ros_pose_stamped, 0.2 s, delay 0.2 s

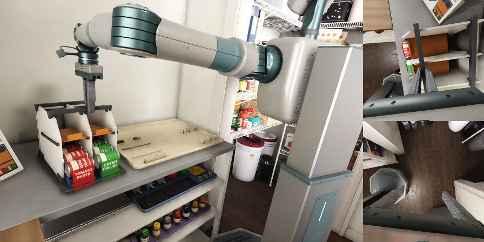R 278 -497 143, 0 0 -100, 0 -100 0, 128. L 297 758 253, 0 0 -100, 92 40 0, 13. Base. Camera -527 752 467, 87 -40 -29, -39 -92 10
right_pose: {position: {x: 0.2780, y: -0.4968, z: 0.1429}, orientation: {x: -1.000, y: 0.000, z: 0.001, w: 0.000}}
right_gripper: {position: 0.1280}
left_pose: {position: {x: 0.2973, y: 0.7585, z: 0.2528}, orientation: {x: 0.550, y: 0.835, z: -0.001, w: 0.002}}
left_gripper: {position: 0.0129}
base: {forward: 0.0000, left: 0.0000, turn_left: 0.000}

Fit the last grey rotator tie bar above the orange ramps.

right_pose: {position: {x: 0.2778, y: -0.4970, z: 0.1429}, orientation: {x: -1.000, y: 0.000, z: 0.001, w: 0.001}}
left_pose: {position: {x: 0.2974, y: 0.7582, z: 0.2398}, orientation: {x: 0.550, y: 0.835, z: 0.003, w: 0.000}}
left_gripper: {position: 0.0000}
base: {forward: 0.0000, left: -0.0001, turn_left: 0.000}
